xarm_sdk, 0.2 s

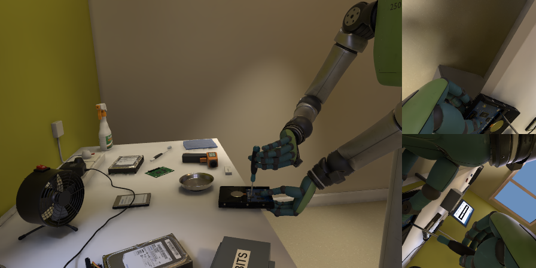R 568 3 132, 99 -1 -13, 0 100 -7, 13, tips 12 28 126, 21 56 123, 4 56 122, -12 66 122, -27 70 109. L 527 -25 4, 84 -54 -6, -4 -18 98, 10, tips 16 -30 126, 22 -57 124, 4 -54 121, -12 -53 120, -28 -62 109. Camera 878 607 373, -25 -94 -24, -96 27 -4
right.set_servo_cartesian([567.8, 2.8, 132.0, -152.6, 81.6, -152.9])
right.set_gripper_position(112)
right.move_thumb(11.8, 28.3, 126.0)
right.move_index(21.2, 55.8, 123.4)
right.move_middle(3.7, 56.1, 122.0)
right.move_ring(-12.3, 65.7, 121.5)
right.move_little(-27.1, 69.6, 109.4)
left.set_servo_cartesian([527.2, -24.7, 3.7, 93.5, -10.0, 56.7])
left.set_gripper_position(89)
left.move_thumb(15.7, -30.3, 126.2)
left.move_index(21.9, -56.7, 124.2)
left.move_middle(4.0, -54.2, 121.2)
left.move_ring(-12.4, -52.8, 119.8)
left.move_little(-27.6, -62.0, 109.0)

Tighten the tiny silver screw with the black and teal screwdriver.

right.set_servo_cartesian([568.5, -1.7, 131.3, -153.5, 81.4, -143.9])
right.set_gripper_position(0)
right.move_thumb(16.7, 58.8, 115.5)
right.move_index(20.4, 45.7, 119.5)
right.move_middle(4.5, 46.7, 118.0)
right.move_ring(-12.3, 65.3, 122.3)
right.move_little(-27.0, 69.7, 109.4)
left.set_servo_cartesian([527.0, -24.6, 2.1, 93.6, -10.1, 56.8])
left.set_gripper_position(0)
left.move_thumb(15.1, -52.3, 120.0)
left.move_index(21.3, -47.0, 120.3)
left.move_middle(4.7, -50.0, 119.1)
left.move_ring(-12.4, -52.6, 119.7)
left.move_little(-27.3, -62.6, 108.9)
